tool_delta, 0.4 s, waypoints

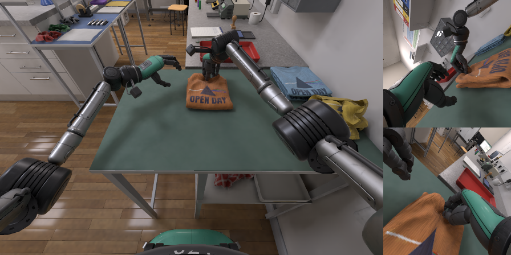R 68 387 595, 0 100 3, -15 -3 99, 0, tips 16 45 123, 24 56 126, 4 53 125, -13 49 122, -27 51 109. L -74 346 545, 56 70 43, -56 71 -43, 60, tips 15 -9 125, 21 -84 125, 4 -84 125, -12 -84 122, -28 -87 109. Base. Head 0 45. Camera 1314, 0 78 63, 100 0 0

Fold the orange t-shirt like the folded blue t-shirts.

R500502506t503521490i495483493m501495498r500500500 L500500500500500500501t500500500i500500500m500500500r500500500l500500500 B500500500 E500500
